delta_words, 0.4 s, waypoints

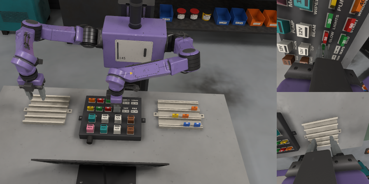R -407 882 762, 0 100 0, -100 0 1, 46. L -54 972 777, 0 100 0, 1 0 100, 8. Base. Camera 1030, 4 74 67, 100 -5 0

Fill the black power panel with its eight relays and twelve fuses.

R right 0 L up 2 tipaway 0 open 25 B500500500
